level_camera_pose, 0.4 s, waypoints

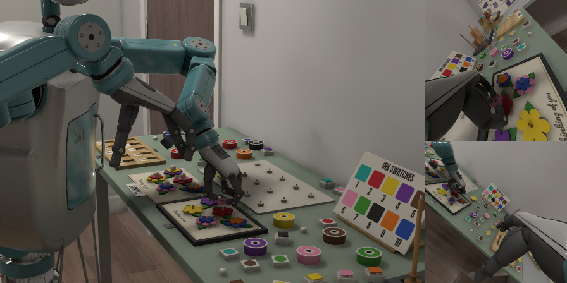R -98 301 993, 0 100 0, 91 0 41, 96, tips 15 -12 123, 21 106 124, 4 106 125. L 25 532 1374, 0 100 0, -81 0 59, 13, tips 17 -26 106, 18 -65 108, 6 -43 70. Base. Camera 564, 0 27 96, 100 0 0
R476575498500600500591500541096t500500500i500500500m500500500 L506633594500600500419500559013t500500500i500500500m500500500 B500500500

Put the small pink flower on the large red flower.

L506636593500600500419500559012t501499500i500501500
